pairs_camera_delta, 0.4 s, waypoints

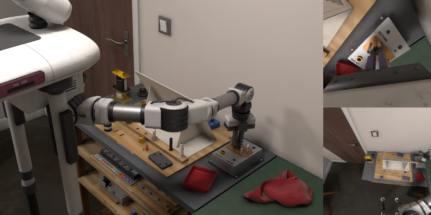R 304 139 1639, 0 87 50, 98 -10 18, 10. Base. Camera 1018, 0 -87 -50

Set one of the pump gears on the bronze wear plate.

position x=+0 y=+0 z=+0 rotation rx=+0.0 ry=-0.2 rz=-0.3 grip=+15 | base forward=+0 left=+0 turn_left=+0.0
